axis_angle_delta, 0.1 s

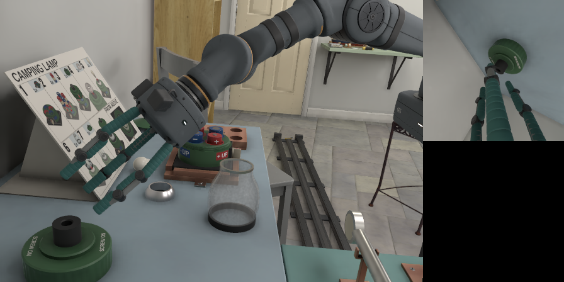R 788 447 122, 66 40 -63, -53 -33 -78, 64. Camera 590 985 406, 3 -94 -34, -100 -6 7

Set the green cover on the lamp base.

position: 0.0 0.0 -0.9
